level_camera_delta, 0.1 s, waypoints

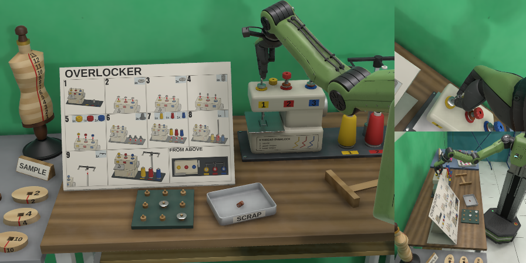R 171 609 1438, 0 100 0, -6 0 100, 1, tips 15 35 124, 16 57 125, 7 45 62, -10 43 56. Base. Camera 856, -1 48 87, 100 3 0

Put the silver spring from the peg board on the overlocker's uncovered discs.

R500514500500500500499t501507498i501493498m500499501r500500500 B500500500
